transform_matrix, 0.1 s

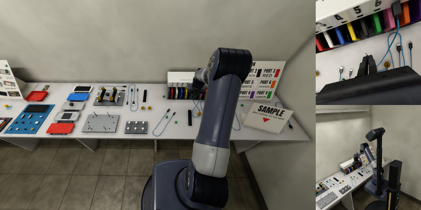R 602 -95 886, 15 -1 -99, -2 -100 0, 6. Base. Head 0 52. Camera 17 153 1541, 61 0 -79, 0 -100 0
matrix: 0.989 -0.018 0.148 0.602 -0.018 -1.000 -0.005 -0.095 0.149 0.003 -0.989 0.886; gripper: 0.006
base: 0.000 0.000 0.000
head: 0.000 0.909

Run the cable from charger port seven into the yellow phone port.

gripper: 0.000
head: -0.003 0.906
